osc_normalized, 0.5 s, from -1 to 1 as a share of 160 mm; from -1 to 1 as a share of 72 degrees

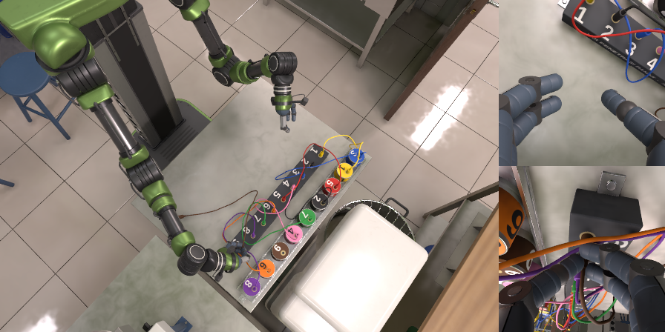R 748 -268 82, 4 53 -85, -96 -20 -17, 0, tips 0 -7 145, 12 6 146, -12 9 147. L 588 184 183, 36 -2 -93, 41 -89 18, 36, tips 0 27 145, 12 -26 147, -12 -26 147. Base. Camera 855 -362 1369, -21 26 -94, 76 65 1

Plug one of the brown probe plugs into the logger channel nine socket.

[-0.005, 0.005, -0.009, 0.000, 0.000, 0.000, 0.89, 0.000, -0.092, 0.014, 0.000, 0.086, 0.011, 0.000, 0.080, 0.009, -0.001, -0.001, 0.003, 0.001, 0.003, 0.000, 0.42, 0.000, 0.000, 0.000, 0.000, 0.000, 0.000, 0.000, 0.000, 0.000, 0.000, 0.000, 0.000]
